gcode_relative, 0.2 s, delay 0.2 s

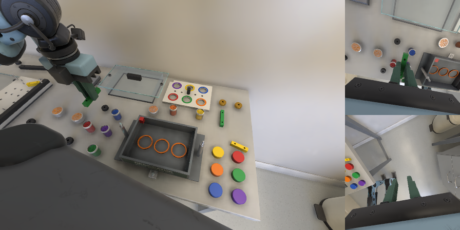R 373 -366 182, 0 0 -100, 0 -100 0, 26. L 382 368 132, 0 -1 -100, 16 -99 1, 11. Base. Camera 209 30 430, 55 24 -80, 40 -91 0

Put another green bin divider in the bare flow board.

T2 G91 G1 X-16.8 Y44.4 Z0.0 A0.5 B-0.3 C0.4 S7.1
